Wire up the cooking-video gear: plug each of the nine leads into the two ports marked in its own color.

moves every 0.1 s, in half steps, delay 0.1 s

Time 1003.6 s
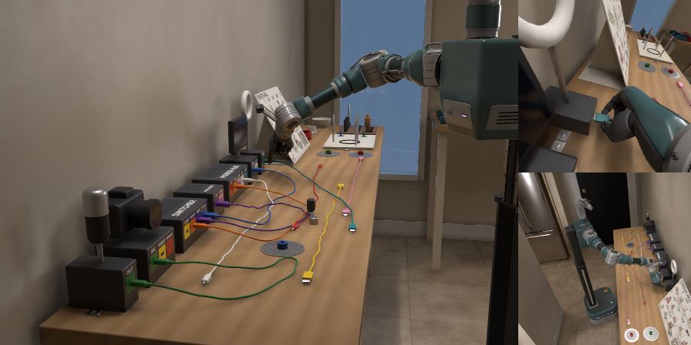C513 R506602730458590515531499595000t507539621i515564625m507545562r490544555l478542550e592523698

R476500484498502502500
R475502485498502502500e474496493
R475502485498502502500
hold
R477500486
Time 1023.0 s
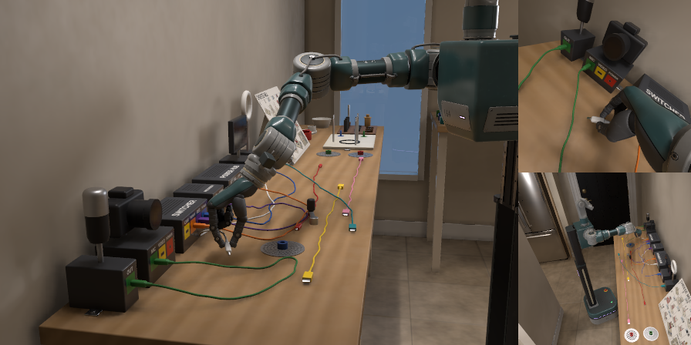C513 R482604527500598478400500498002t516535624i516557625m507545563r490543556l478542551e534523610

R529476513476540503500e499496525
R534476516475544505500
R536476517473546507500
R538476517473548507500t502513496i502488496
R538476519475548509500t502516495i502486495
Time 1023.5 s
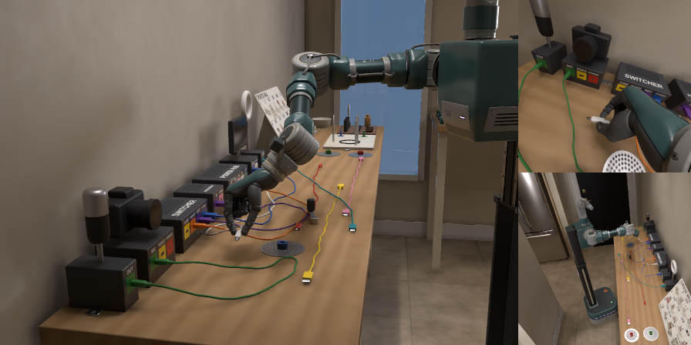C513 R489598530485591460406499533002t516535624i516557625m507545563r490543556l478542551e534522616

R540478518478550511500t502518493i503484493
R542482524482550512500t502520493i504481492
R545484532486552511500t502522491i504478490
R547486540490552510500t502523490i502477489
R549488543492554510500t504523491i499476489
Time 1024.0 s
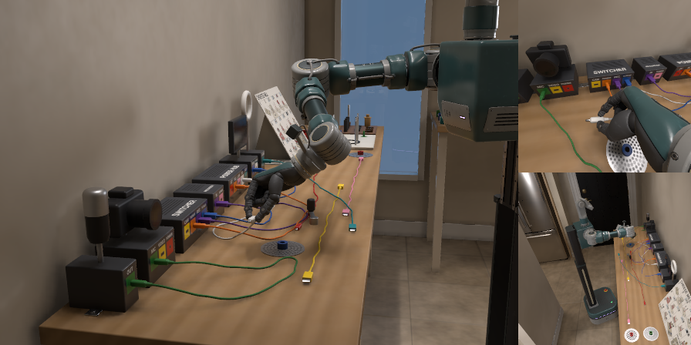C513 R498592538459581458429500570000t514536623i520557625m507545563r490543556l478542551e534526617

R548492546494554509500e503518473
R548490546494556509500e501498465
R546490548496554511500t506523490i503477489e500482461
R545490554498554509500e500478469
R542490567499554506500e500470480
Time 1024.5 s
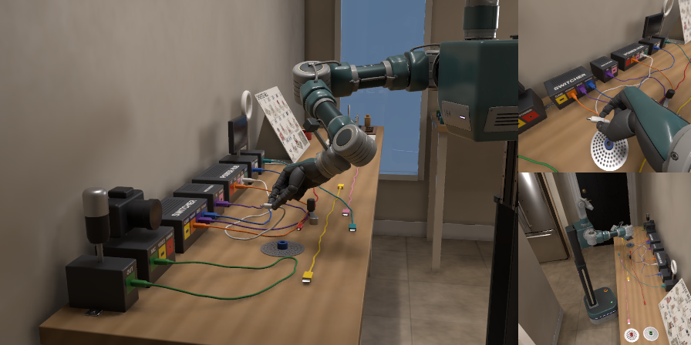C513 R509589550436574478468500595000t516536624i517557625m507545563r490543556l478542551e534528611

R540492580499556506500
R538492590501554504500
R536494597500552502500
R530492600500546500500e501436524
R527494603500540500500e504426528
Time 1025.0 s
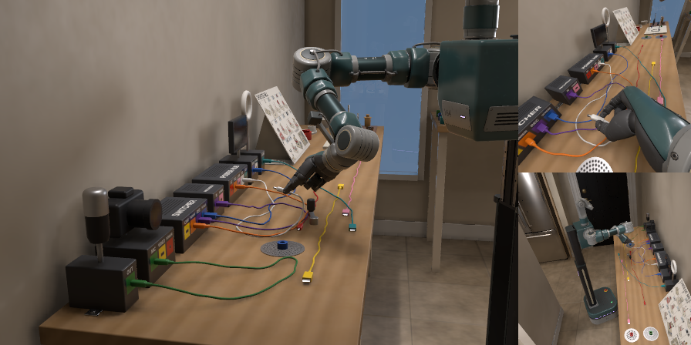C513 R517587573430571508512501599000t518536624i516557625m507545563r490543556l478542551e534519611

R521494606502530498500e506430542
R516496609501522496500t500523491e508442562
R512500612499514496500e512450571
R510498610499512496500t500520492i504479490e516460578
R510498610499510496500t499518493i503481492
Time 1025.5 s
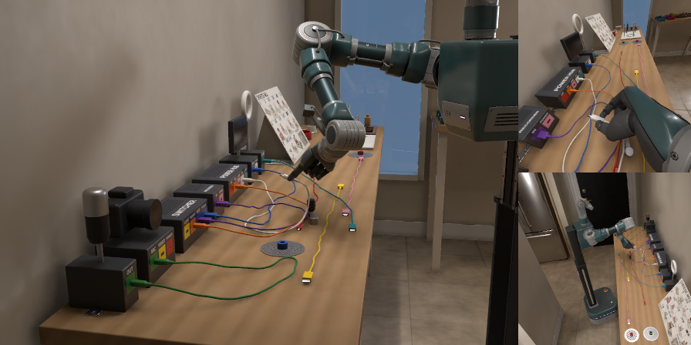C513 R521586601433571522531500595000t518536624i516557625m507545563r490543556l478542551e535504623

R509500606499510496500t500521492i504479491
R509498598499508496500t499514495i503486494e528498600
R508498582499506496500t499509497i502489496
R506498560502504498500
R505500536502504500500t498510497
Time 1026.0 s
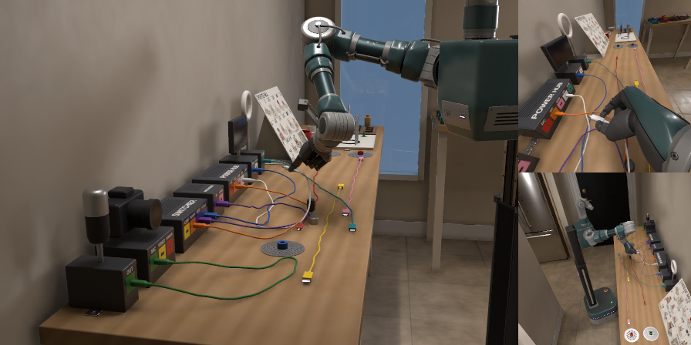C513 R523586626438574525538500593001t517535624i516557625m507545563r490543556l478542551e542500647

R503498516
R503498504
hold
hold
hold
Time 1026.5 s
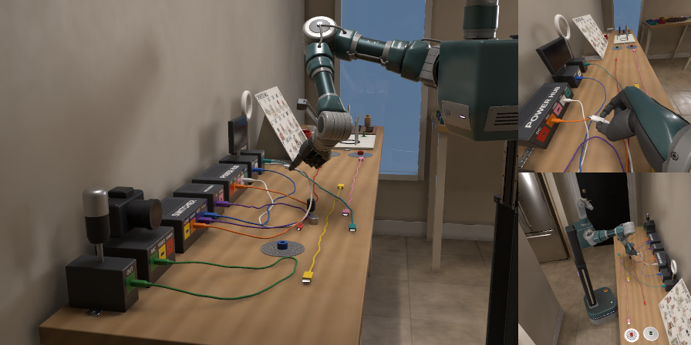C513 R523586629438574526539500592001t516535624i516557625m507545563r490543556l478542551e544500651

hold
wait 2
R495496505500500498500
R485492517497500496500
R473486538497500495500
R466484556496498493500e542494569
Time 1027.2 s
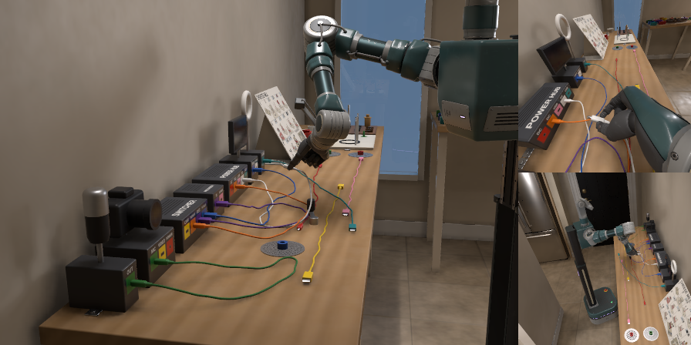C513 R522585630439575526539500592001t516535624i516557625m507545563r490543556l478542551e545499653

R464486574496496493500e558518597
R471492589496496493500e574544614
R485498601498494492500t500512496i502488496e591558620
R496504605499492494500t501515495i503486495e604566612
R507510607499490496500t501517494i503483493e616568601
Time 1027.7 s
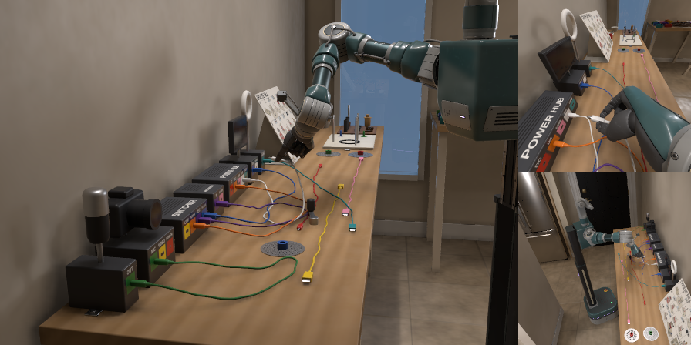C513 R514583650444580522536500593001t516535624i516557625m507545563r490543556l478542551e560504676

R511514606499490496500t501519493i503481492e619564584
R513518606499490496500t501522491i503478490e618560568
R515520605499490494500t502524490i505477489e612546551
R515524605499490494500
R512528602499492494500i504476489
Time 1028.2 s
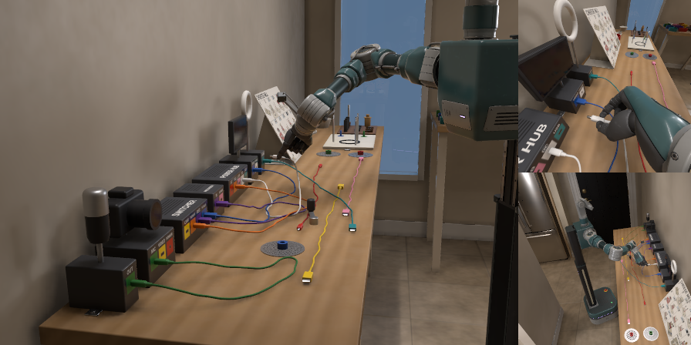C513 R516588677446583516529500596000t516536624i517557625m507545563r490543556l478542551e589519696

R500534594498494492500
R486540582498498492500
R472542565498502492500
R465540548499506494500
R467528531499506496500
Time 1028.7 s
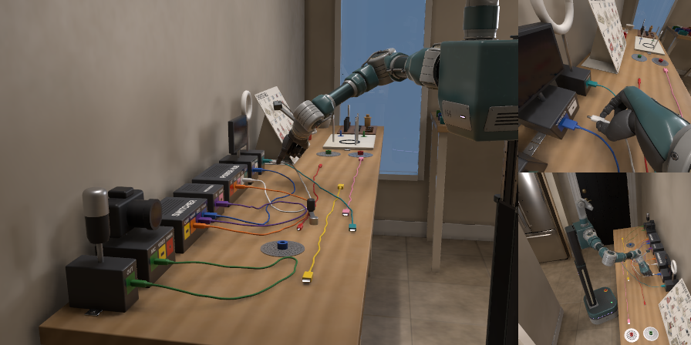C513 R514597699452587512525500597000t516536624i516557625m507545563r490543556l478542551e599522699

R477518519
R491508506500502500500
Rt500516494i503483493
Rt500509497i502489496
hold
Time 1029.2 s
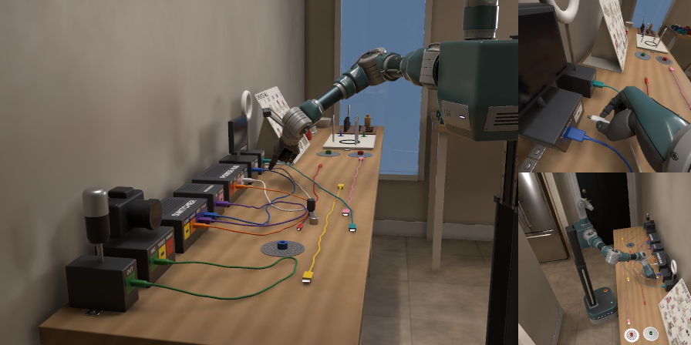C513 R509602704454588513528500596000t516536624i516557625m507545563r490543556l478542551e592521698

Rt500510497
R494496501
R483494505
R479494506
R482496504
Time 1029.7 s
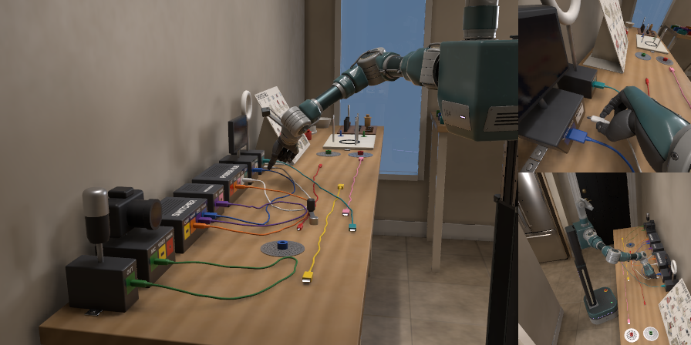C513 R507602705454588513528500596001t516535624i516557625m507545563r490543556l478542551e591521697

R490496502
R492496502
R492496502
R492496500
R491498498
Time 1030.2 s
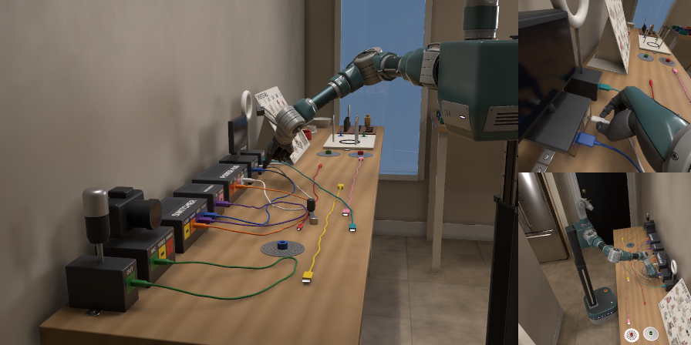C513 R504601706454588513528500596001t515535624i516557625m507545563r490543556l478542551e589521696

Rt502513496i502487495
Rt503516495i503485494
Rt504518493i503482492
Rt505520492i504480491
Rt505522491i505477490
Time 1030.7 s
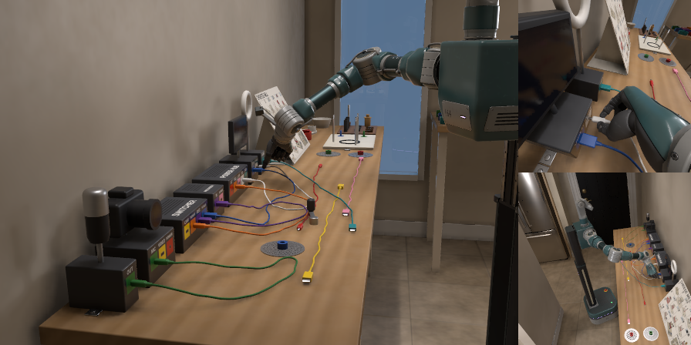C513 R503601706454588514529500596000t514536624i516557625m507545563r490543556l478542551e588521696

R497498495500508500500t505523491i505476489
R496500489500522500500
R494502491503516505500
R498506498505496515500
R499502506502478512500
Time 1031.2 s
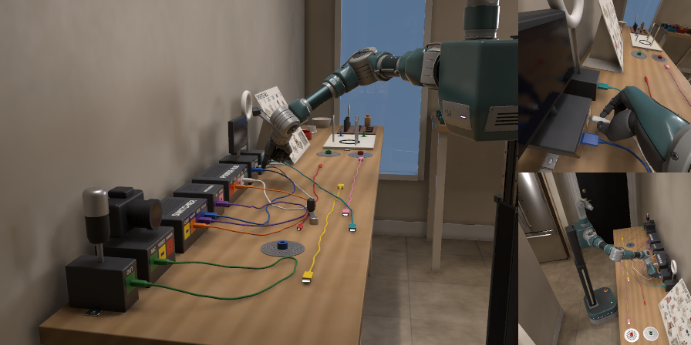C513 R503601705455587518537500593000t514536624i516557625m507545563r490543556l478542551e584521694

R498496509497472496500
R493492504496486482500
R487490496496506480500
R488494492498516490500
R490500492501512506500
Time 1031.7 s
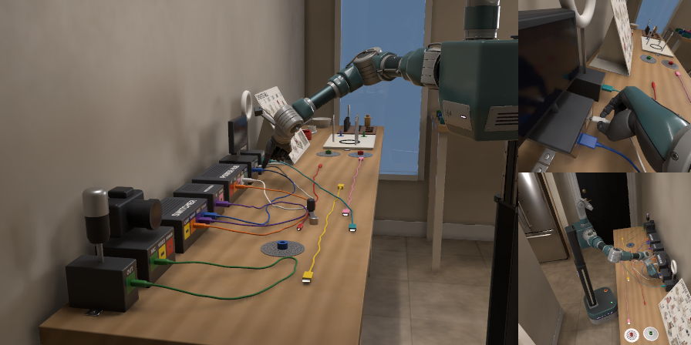C513 R503601707457589512527500596000t514536624i516557625m507545563r490543556l478542551e587521695

R495504495502504512500
Rt507523491
R493500497
hold
hold
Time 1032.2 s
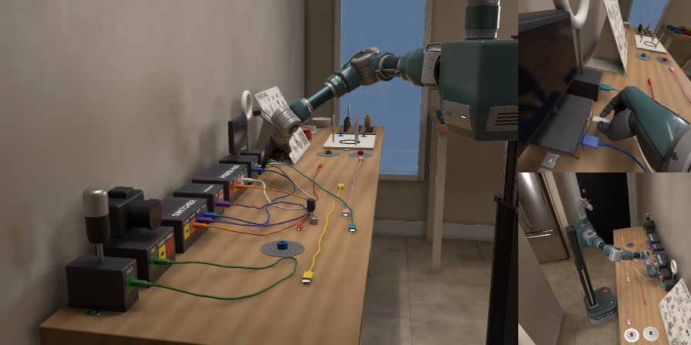C513 R502601706455588515532500595000t513536624i516557625m507545563r490543556l478542551e585521695

R489500496500504502500t508527488i506472486
R487500494500510502500t509534482i508465480
R484500493500510502500t509535481i508464479
R485500495500508502500t510536481i509463478
hold
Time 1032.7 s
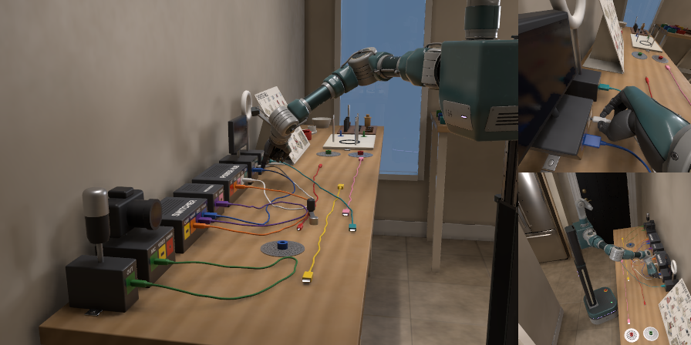C513 R502601706456588518537500593000t513538623i516557625m507545563r490543556l478542551e583521694

hold
hold
R485502497500502500500
R481504496500506500500
R479502496500508502500
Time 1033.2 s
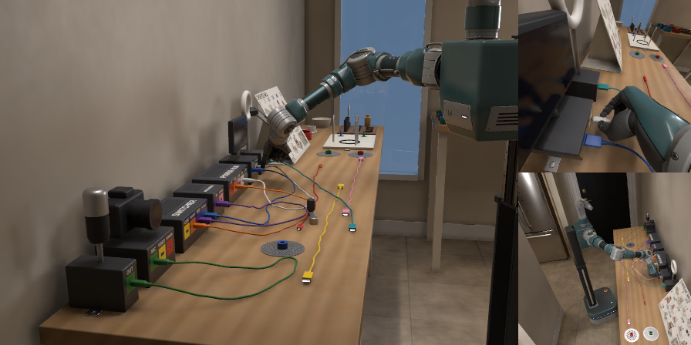C513 R502601706457588520541500591000t513538623i516558625m507545563r490543556l478542551e582521693

R479502496500508502500t507535481i508462477
R481502496
hold
hold
Rt512531483i508460476
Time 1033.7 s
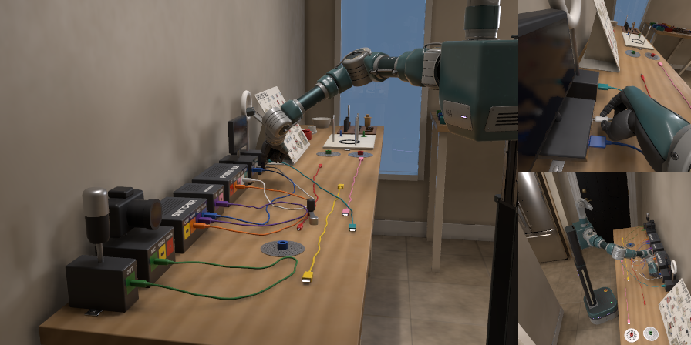C513 R501602706458588522545499589000t508541621i516559626m507545563r490543556l478542551e578521692

hold
R486500493498500502500
R482500491498502502500t513531484
R480500490498506502500
R478500490500508502500
R478502490500506502500t514529484
R482502491
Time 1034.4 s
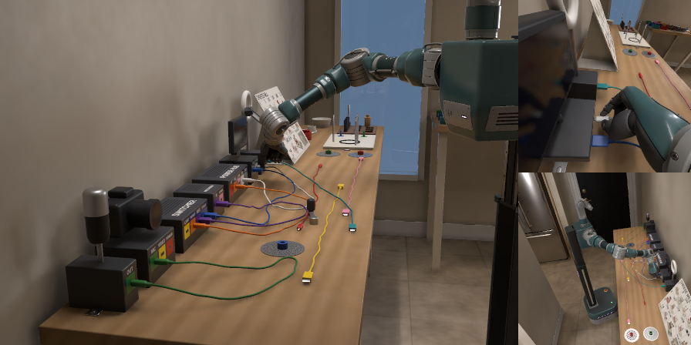C513 R500601706459588524550500587000t507543621i516560626m507545563r490543556l478542551e576522690

hold
hold
R489500496t508515494i504477491
R491500498t499500500i500499500
R494498499t500499500i498501500
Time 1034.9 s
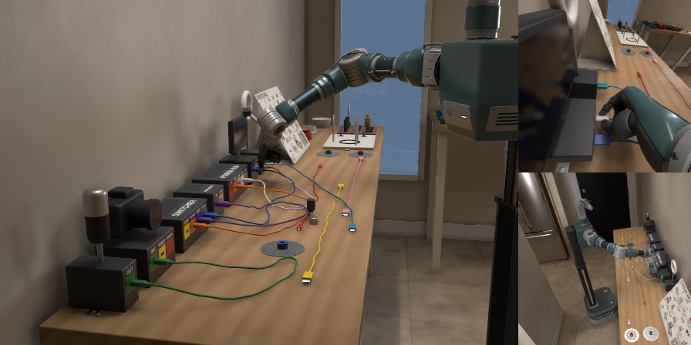C513 R499602705459588525552499586000t508543621i523560626m507545563r490543556l478542551e575522690

R500498500t501497500i492503499
R508498500t501497500i497501499
R512496500t501497500i499501499
R512492500t504489502i499505499m500499504r500499504l500499503
R510490498t505490503i499504500m500499506
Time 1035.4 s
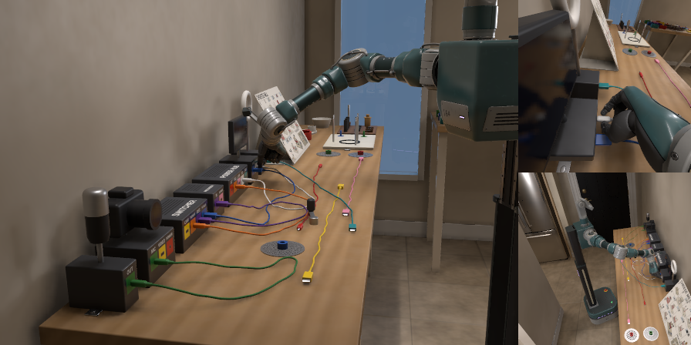C513 R499602706458588524550500586001t507539621i516564626m507545563r490543556l478542551e576522690

R515484493500498500500t506491503i499502500r500498507l501498506
R526478489500494500500m499500506l501499503
R549472478500482500500t503498501i500498500m499500505r500500504
R569474466500472500500m499500505r500500502l500500502
R579480456500464502500m500500502r500500502
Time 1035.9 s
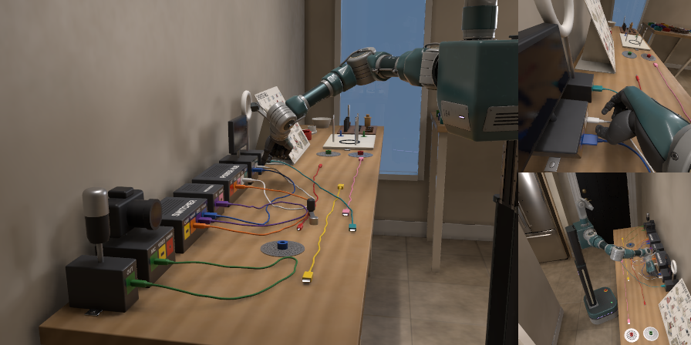C513 R506597703457588521543500590012t514528624i515567626m506544572r490541563l478540556e583521694

R578488454500462502500m500500502
R562492461500468500500r500500502l500500502
R541496471500476500500
R519498484l501500501
R509500494500496500500
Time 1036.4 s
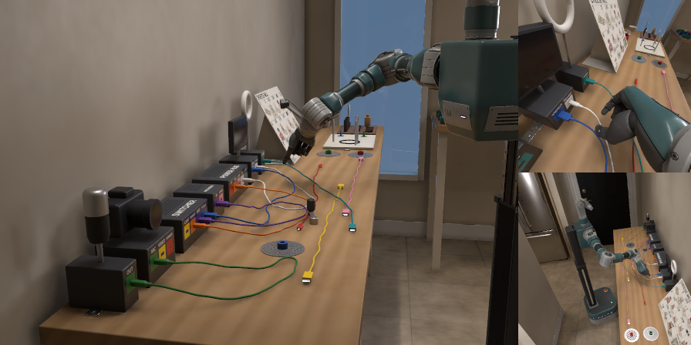C513 R521594694452587509518500598012t515528625i515566626m506543574r490541566l478540559e605523701

hold
hold
hold
Rl500499501 B499499501
B494495503
B487489506
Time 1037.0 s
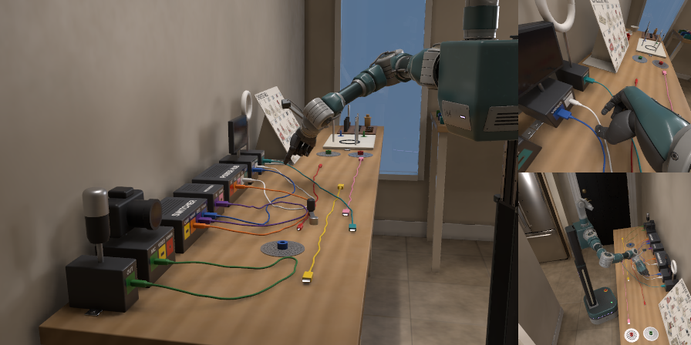C513 R521594693452587509518500598012t515528625i515566626m506543574r490541566l479539559e606523701

B480481510
B473475514
B467469517
B461464520
B457459522
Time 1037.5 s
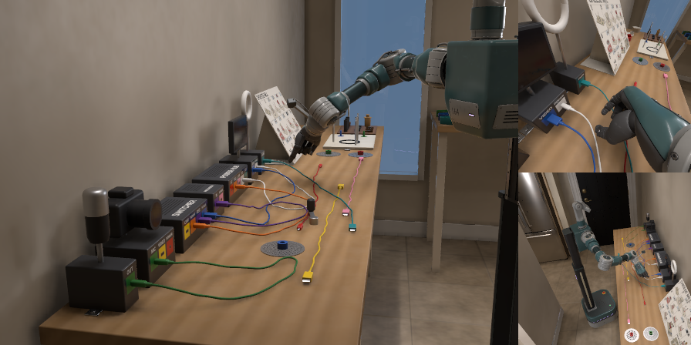C513 R526594700452587507514500599012t515528625i515566626m506543574r490541566l479539560e611523710

B453455524
B450452526
B448450528
B446449529
B446448528
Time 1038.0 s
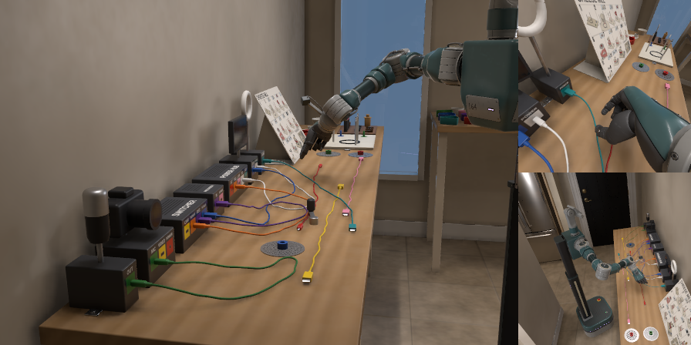C513 R536594716451587503506500600012t515528625i515566626m506543574r490541566l479539560e620523733

B446448528
B447449528
B449451527
B452454525
B455458523
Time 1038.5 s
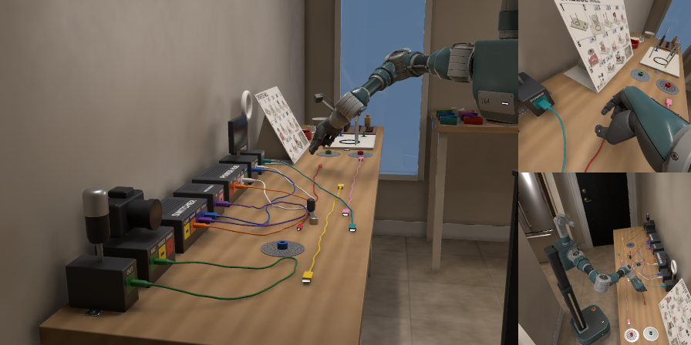C513 R546594734451587498496500600012t515528625i515566626m506543574r490541566l479539560e627523760

B460462521
B465467519
B471472515
B477479512
B484485508
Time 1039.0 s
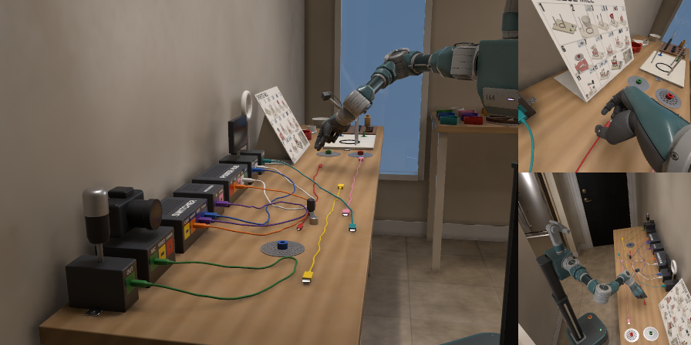C513 R552594749451587494489500599012t515528625i515566626m506543574r490541566l479539560e631523780

B491492505
hold
hold
hold
hold
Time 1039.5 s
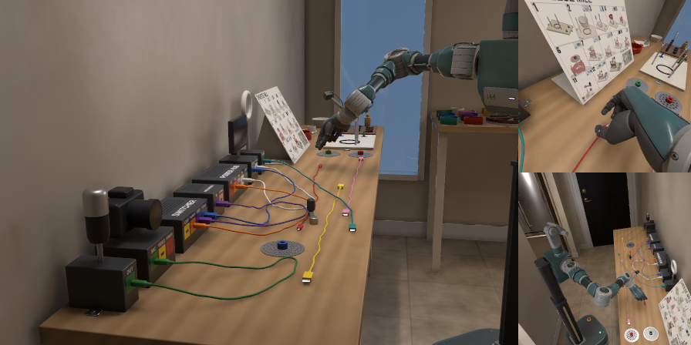C513 R553594751452587494487500599012t515528625i515566626m506543574r490541566l479539560e631523784

hold
hold
hold
hold
R503498485500494500500
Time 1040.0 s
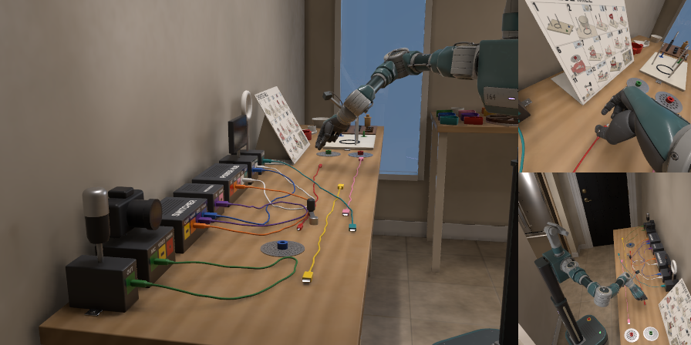C513 R553594752452587494487500599012t515528625i515566626m506543574r490541566l479539560e632523784

R504498467500486500500
R504498436500478502500
R505500411500474502500
R506500385500470500500
R504498369500470500500
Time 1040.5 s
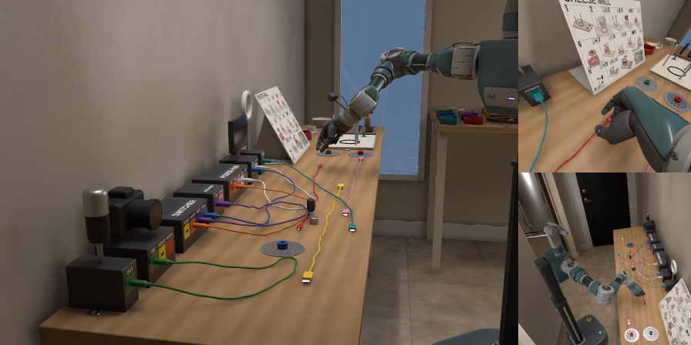C513 R553595738453587486472500596012t515528625i515566626m506543574r490541566l479539560e628522782

R505498360500470500500
R505498360498472502500e418494435
R507500360498472500500e420492426
R507498360500472500500e420490418
R507498360500472500500
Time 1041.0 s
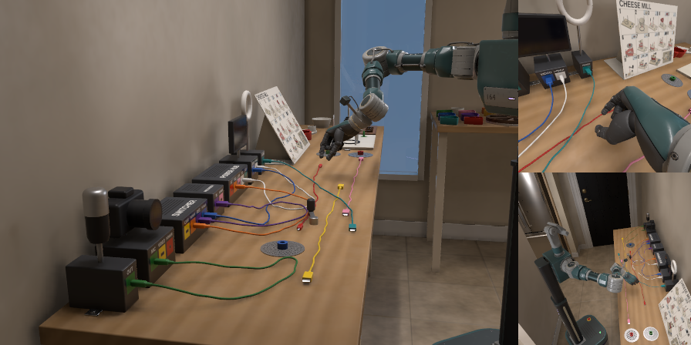C513 R554595702457587475449500586012t515528625i515566626m506543574r490541566l479539560e608521767

R505498360498472502500
R505498362498472500500
R505498362500472500500
R505498360500472500500e455500397
R507498360498472502500
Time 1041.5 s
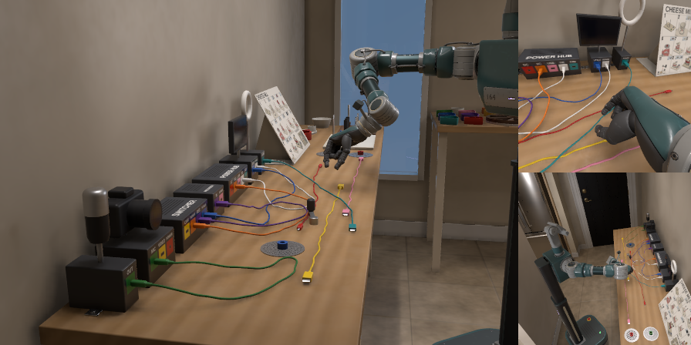C513 R555595667465587465430500571012t515528625i515566626m506543574r490541566l479539560e592522744

R505496360498472502500
R505498362498474500500
R505498362500474500500
R505498360500472500500
R505498360498472500500e497504401
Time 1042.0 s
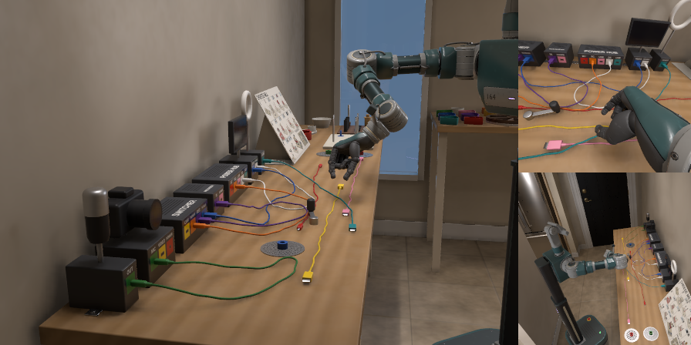C513 R556595632473587458415500553012t515528625i515566626m506543574r490541566l479539560e584523717

R505498360498472500500e502502400
R506504364498472502500
R504510369498470502500
R504520385498470500500
R502528408498472500500
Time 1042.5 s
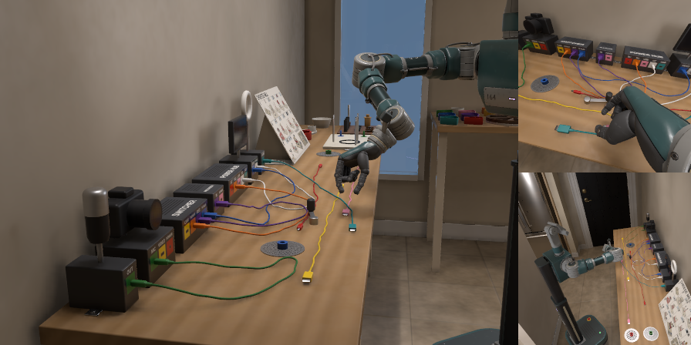C513 R557596597485586451405500530012t515528625i515566626m506543574r490541566l479539560e585525692

R500530439498478500500
R501524463500484502500
R501514484500492502500
hold
hold
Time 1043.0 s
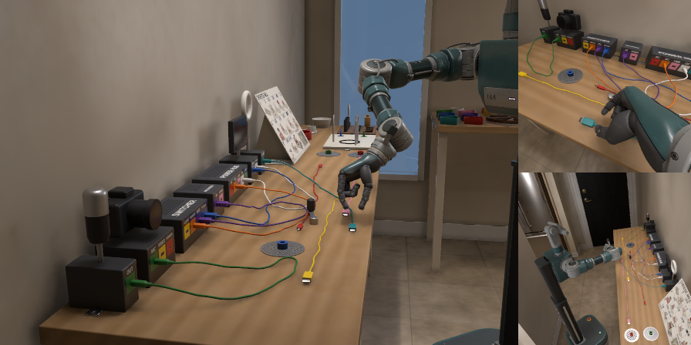C513 R558602585492586449401500516012t515528625i515566626m506543574r490541566l479539560e588529682

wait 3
R502500502
hold
hold
R502500500
hold
hold
R502506489
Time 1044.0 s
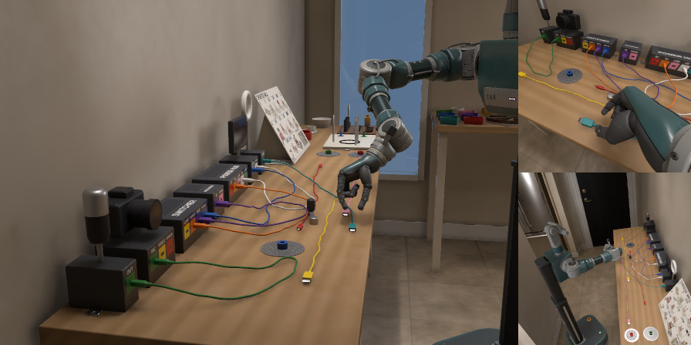C513 R558602586492586449401500516012t515528625i515566626m506543574r490541566l479539560e588530683

R500516480500498500500
R500528469
R498534468
R500534478
R502530489
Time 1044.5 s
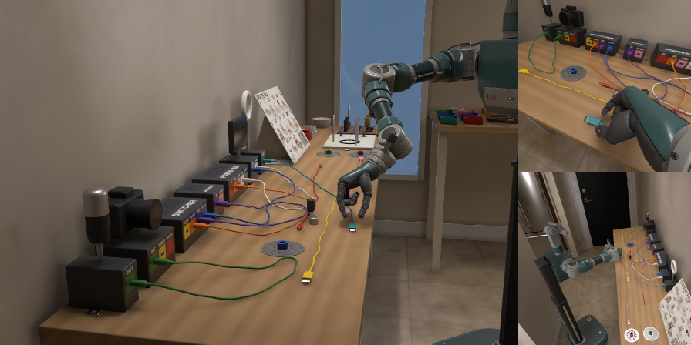C513 R557607581492586449401500515012t515528625i515566626m506543574r490541566l479539560e591534677

R502520500
R504514499
hold
hold
hold
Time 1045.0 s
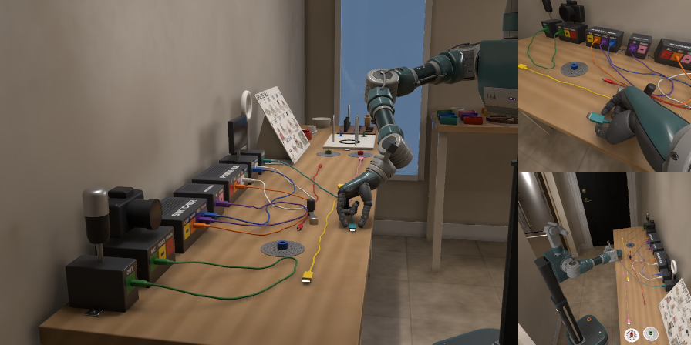C513 R557612579492586449401500515012t515528624i515566626m506543574r490541566l479539560e592537675

Rt500503500i500496500
Rt499505500i500494500
Ri500494500
Rt499506500i500493500
Rt499502499i500497499
Rt500507498i501493498m500500499r500500499l500500499
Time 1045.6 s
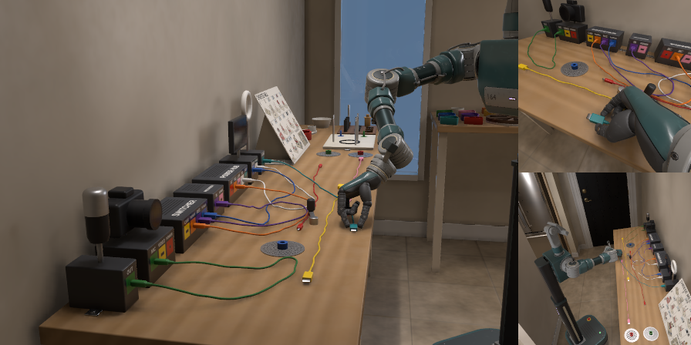C513 R557612579492586449401500515007t516531625i515561626m506543574r490541566l479539560e592537675

Rt500512496i502488496m500500497r500500497l501500497
Rt501517495i503485495
Rm500500497r500500497l501501497
Rm500500497r500500497l501501497
Rm500500497
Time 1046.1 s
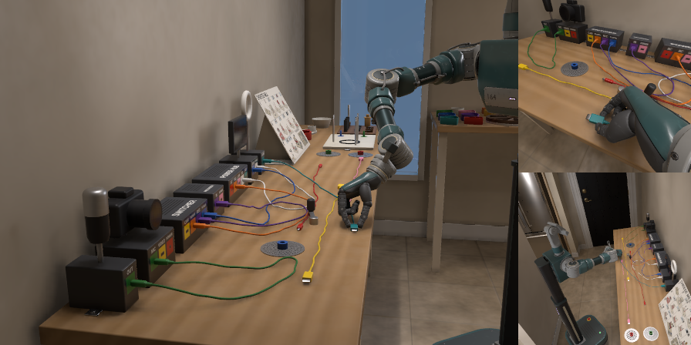C513 R557612579492586449401500515005t516531625i517559626m506544571r490541563l479539557e592537675

Rm500500497r500500497l500500498
Rm500500497r500500497l500500498
hold
R500498500t502524491i503478490m500500497r500501497l500501498
R500490500t503531487i505471486m500500497
R500480500t503532486i505470485
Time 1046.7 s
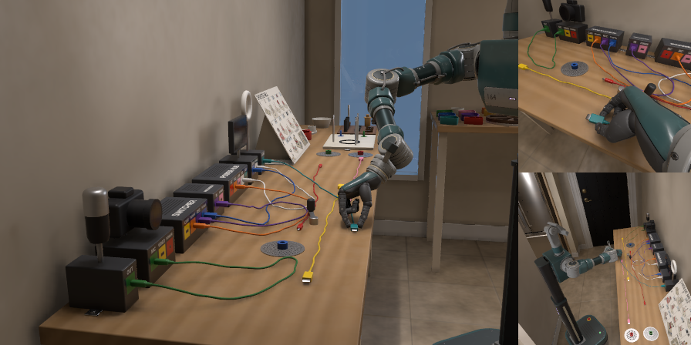C513 R557612579492586449401500515005t516532624i517559626m506544566r490541559l479540553e592537675

R504468499t502525491i503477490m500501498r500501498l500501499
R504470501t501516495i502486495m500501498l500501499
Rt501515495
R502496500t503515495r499501499
Rt504515496
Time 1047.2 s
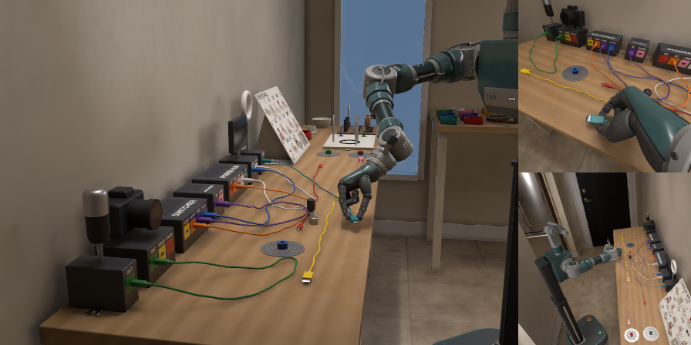C513 R557607579492586449401500515005t514532624i516560626m506545563r490542556l478541551e591534676

hold
hold
hold
R502496500
R502488500
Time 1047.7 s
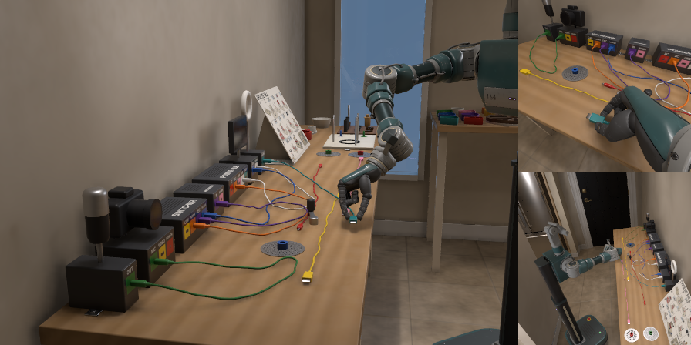C513 R557607579492586449401500515006t517532625i516560626m506545563r489543556l478542551e591534676

R502474500
R500454502498500500500
R497438505498502500500
R484428513492510502500
R474428522488518502500
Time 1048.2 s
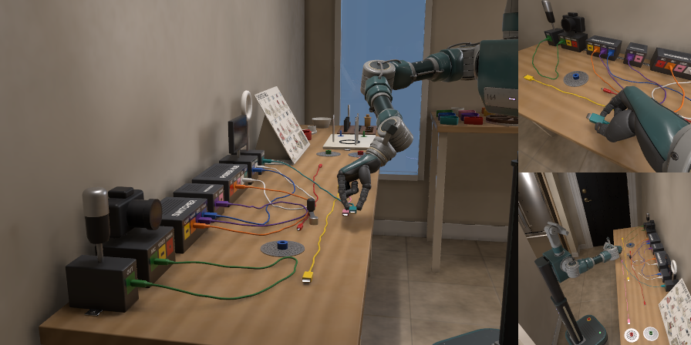C513 R556599580492585448401500516006t517532625i516560626m506545563r489543556l478542551e590529678

R456440535483526505500
R447452541479532508500
R445464542477532509500
R452470536479530508500t500516495
R466478525485522507500
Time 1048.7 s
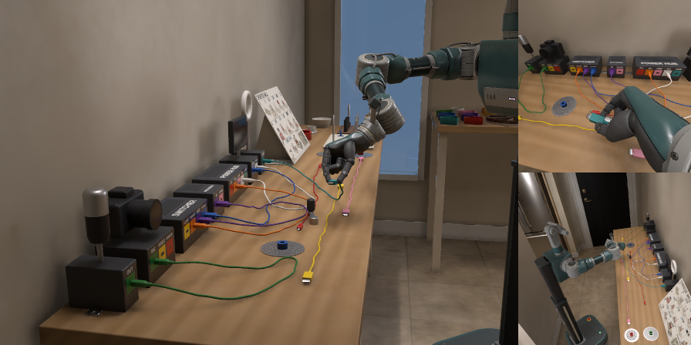C513 R544584588476576440407500537006t517532625i516560626m506545563r489543556l478542551e587525686

R479486516491514506500
R491494506
R498498502498504502500
hold
hold
